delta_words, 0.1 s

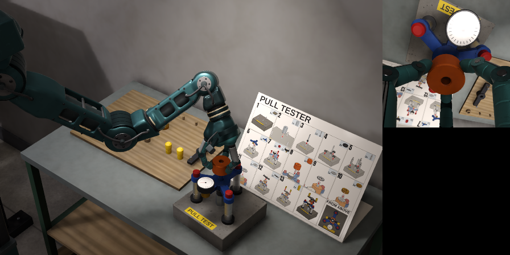R 74 1057 1214, 0 100 -1, -62 0 79, 44, tips 0 -30 152, 26 15 152, -26 15 152. Base. Camera 1271, -1 61 79, 100 1 0

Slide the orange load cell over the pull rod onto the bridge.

R left 1 down 20 tipaway 0 close 15t500530485i464479477m536480477 B500500500
